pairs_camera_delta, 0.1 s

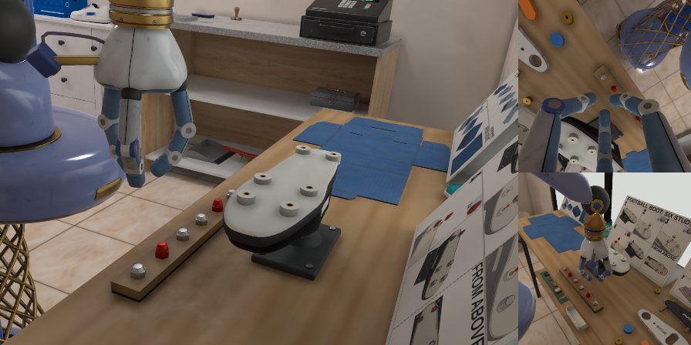R -127 -7 516, -9 91 39, 3 -39 92, 21, tips 0 -22 146, 14 8 145, -14 8 145. Base. Camera 356, 8 -92 -38

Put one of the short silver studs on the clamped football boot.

position x=-3 y=+32 z=+12 rotation rx=-0.1 ry=-2.2 rz=-1.4 grip=-17 thumb thumb_x=+0 thumb_y=+6 thumb_z=-2 index index_x=-4 index_y=-3 index_z=-3 middle middle_x=+4 middle_y=-3 middle_z=-3 | base forward=+0 left=+0 turn_left=+0.0
